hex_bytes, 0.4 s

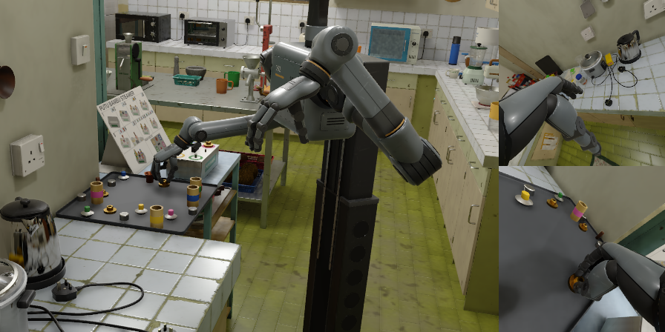R -275 760 1973, -4 100 -1, -95 -4 -30, 11, tips 17 32 123, 25 59 125, 6 60 125, -13 40 64. L 76 333 1119, 0 100 0, 92 0 38, 96, tips 17 13 122, 29 -106 123, 6 -107 125, -18 -107 121. Base. Camera 791, 2 33 94, 100 -5 0

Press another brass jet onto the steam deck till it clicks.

7807CE5B180280084BFF98038127E87FF7EB7E98007ED7E77FF8017CB800800800800800800000800800800800800800800800800800800800800800800
